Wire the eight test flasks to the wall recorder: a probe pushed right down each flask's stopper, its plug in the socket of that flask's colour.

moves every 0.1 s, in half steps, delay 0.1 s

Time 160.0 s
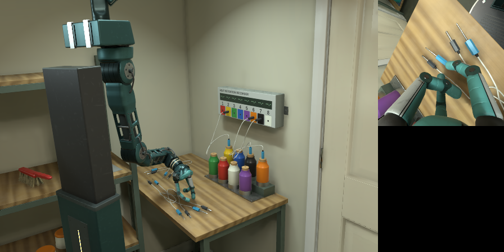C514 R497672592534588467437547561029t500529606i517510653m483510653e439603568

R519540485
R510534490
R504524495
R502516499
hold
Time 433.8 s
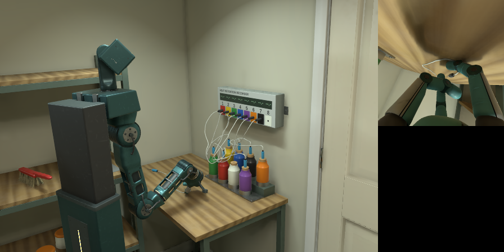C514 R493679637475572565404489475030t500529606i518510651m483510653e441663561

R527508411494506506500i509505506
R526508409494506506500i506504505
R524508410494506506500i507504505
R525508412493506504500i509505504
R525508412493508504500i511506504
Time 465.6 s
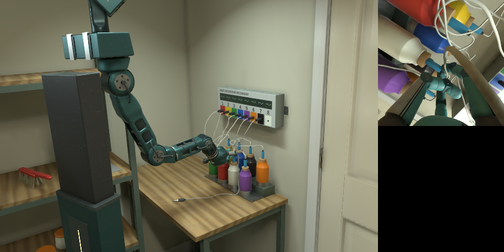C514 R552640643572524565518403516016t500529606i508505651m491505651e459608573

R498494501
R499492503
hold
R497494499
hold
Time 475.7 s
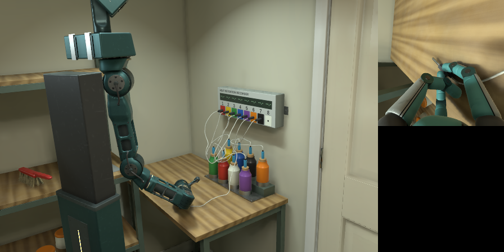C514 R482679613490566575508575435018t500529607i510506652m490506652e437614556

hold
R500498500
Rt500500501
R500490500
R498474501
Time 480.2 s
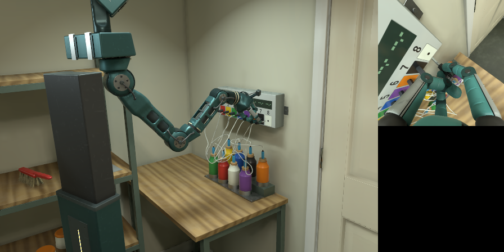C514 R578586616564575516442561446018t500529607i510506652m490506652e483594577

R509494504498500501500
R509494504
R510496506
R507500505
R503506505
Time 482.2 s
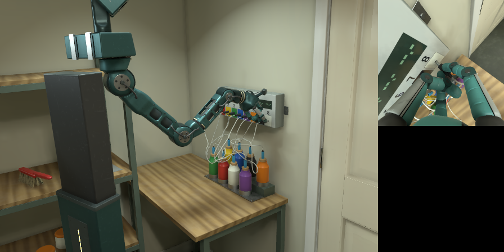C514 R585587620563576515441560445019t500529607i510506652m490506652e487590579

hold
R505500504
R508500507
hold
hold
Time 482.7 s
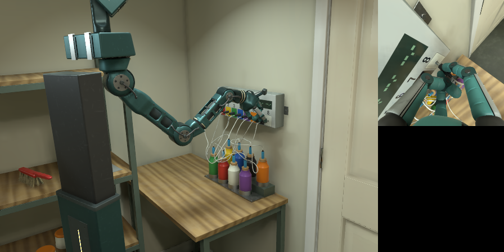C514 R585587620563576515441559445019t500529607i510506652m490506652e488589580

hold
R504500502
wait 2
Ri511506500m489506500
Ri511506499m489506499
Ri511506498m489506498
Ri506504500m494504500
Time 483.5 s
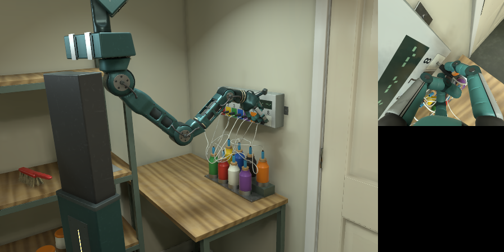C514 R586587621563576515441560445032t500529607i519511651m481511651e488589580

Rt500500499i500500501m500500501
Ri497498502m503498502
hold
hold
hold
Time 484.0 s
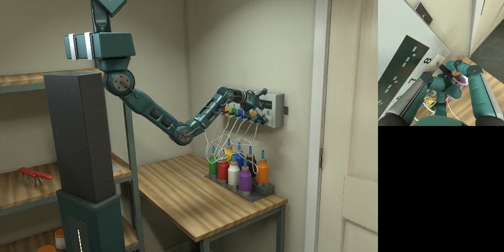C514 R586587621563576515441560445030t500529606i518510652m482510652e488589580

R485502490
R470504480
R470508480
R480510486
R492508493
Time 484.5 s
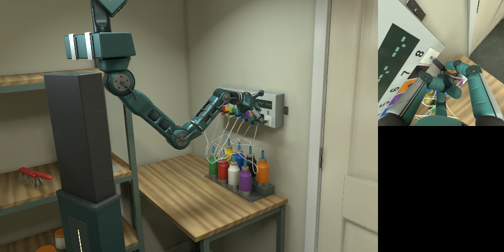C514 R580588617563576515441560445030t500529606i517510652m483510652e484593577

hold
hold
hold
Ri492495500m508495500
Ri483490494m517490494
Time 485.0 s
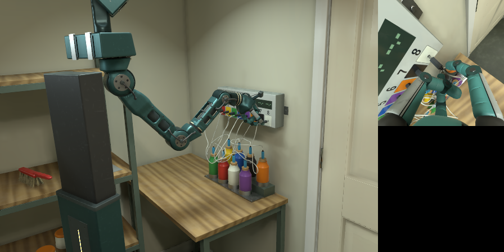C514 R580589617563576515441560445028t500529606i516509652m484509652e484593577

Ri483490493m517490493
hold
Ri483490489m516491490
Ri480489486m518490487
hold
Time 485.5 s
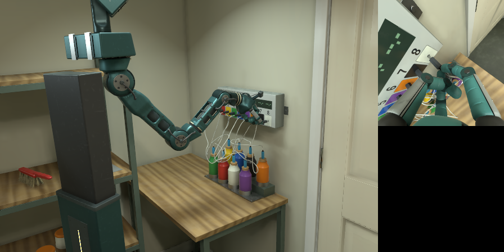C514 R580589617563576515441560445014t500529606i508504650m493504650e484593577

Ri481489487m517490488
Ri482490487
hold
hold
R508500507
R515500510
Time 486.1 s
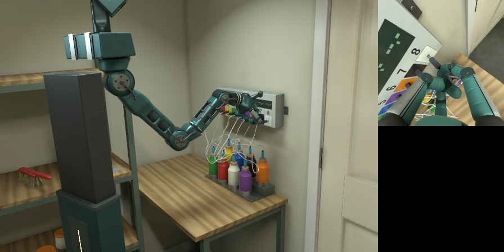C514 R580589617563576515441559445013t500529606i507504650m493504650e484593577

R520500514
R525500516
R529502518
R531504522
R528502521t500500499
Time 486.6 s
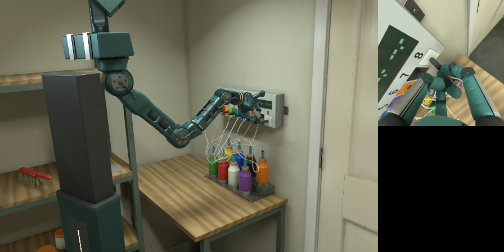C514 R584589618563577515441559445014t500529606i507504650m493504650e487591579

R524500518
R523504517t500501500
hold
hold
R509504508
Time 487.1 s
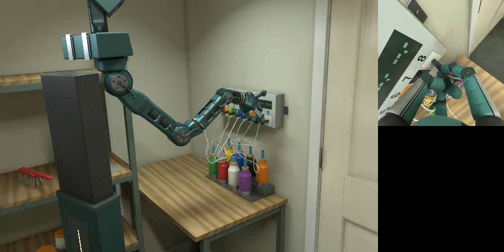C514 R584588619562577514440559445016t500530606i508504650m492505650e488589579

R501504502
R501504502
R501504502
hold
R502504503
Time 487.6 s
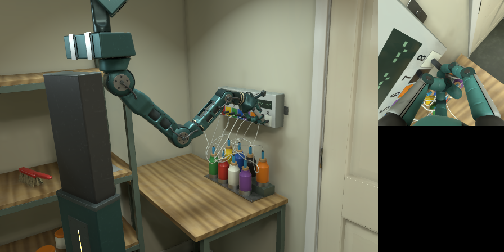C514 R584588619563576515441560445015t500530606i508504650m492504650e486591579

Rt500499500i498499497m501499497
Ri511506499m489506499
Rt500500501
Rt500500501i511506498m489506498
Ri508504501m493504501
Ri502501503m499501503
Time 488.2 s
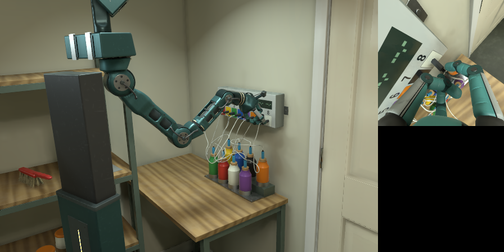C514 R584589619563576515441560445031t500530607i518510648m482510648e486591579

Ri499499504m501499504
hold
Ri497498501m502499501
hold
hold
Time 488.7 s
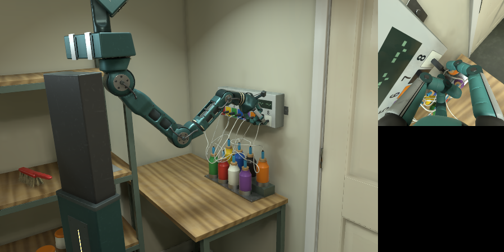C514 R584589619563576515441560445031t500530607i518510652m482510652e486591579

R489486497
R479474491
R470464492
R464460489
R447468475
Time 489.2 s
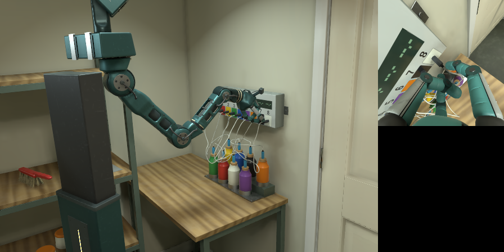C514 R579583618563576515441560445030t500530607i517510652m482510652e485591579

R434482462
R455494470
R484498488
hold
hold
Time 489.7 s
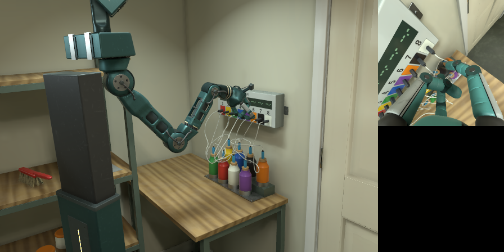C514 R569579612563576515441560445030t500529607i517510652m482510652e482595576

hold
hold
R478500485
R456500472
R449500467
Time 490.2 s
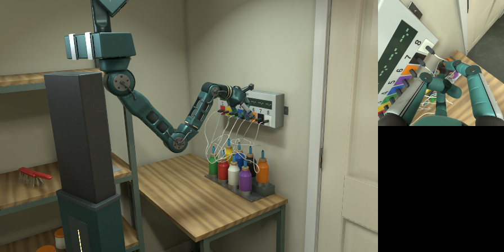C514 R566580610563576515441560445030t500530607i517510652m482510652e479597575

R450500469
R451500471
R453500470
R452500468
R454500471
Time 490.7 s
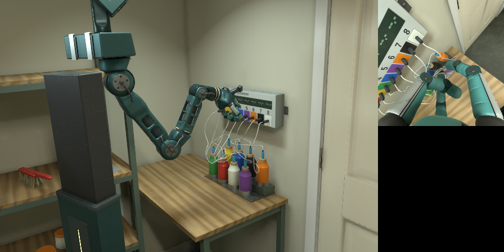C514 R553580602563576515441560445030t500530607i517510652m482510652e472603570

R471500482
hold
hold
hold
hold
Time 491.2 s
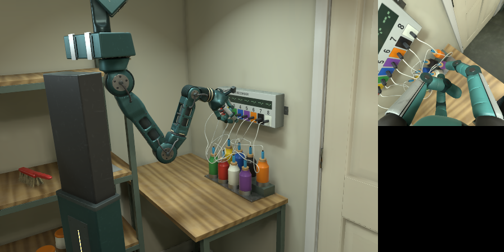C514 R548580599563576515441560445030t500529607i517510652m482510652e471604569

R488498491495500507500t500487522i498499500m503498500
R477498481492500514500t500453543i503502500m498501500
R474498475489500518500t500448539i508505500m493504500
R475500477489500518500t500457521i513507500m487507500
R475498477489500518500t500469506i515509500m485509500
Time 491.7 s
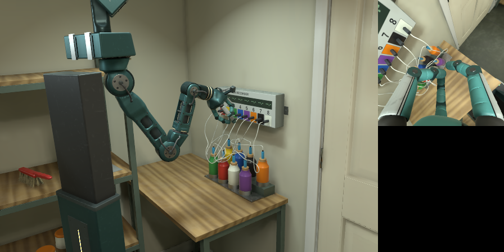C514 R543580595555583510436550442026t500485648i521512652m479512652e476601570

R475498477489500518500t500475503i516509500m484509500
R475498477488500519500t500480501i514508500m486508500
R476498479488500516500t500489501
R486498487493500511500
R495500496
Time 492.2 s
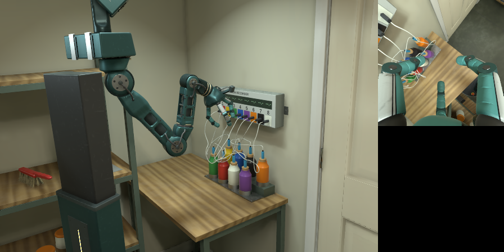C514 R536579589542591502430534438077t500453653i540523652m460523652e482596571

hold
hold
hold
hold
hold
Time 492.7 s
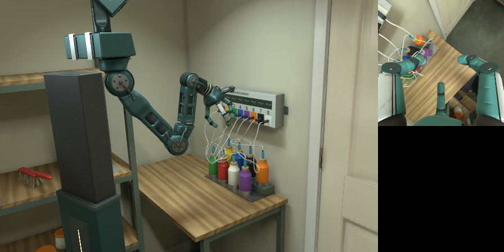C514 R536580589541591502429533438079t500452653i541524652m459524652e482596571

hold
hold
hold
hold
hold
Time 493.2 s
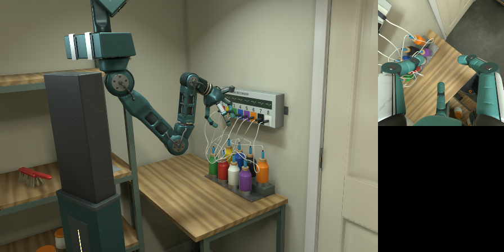C514 R536580589541591502429533438079t500452653i541524652m459524652e482596571

done
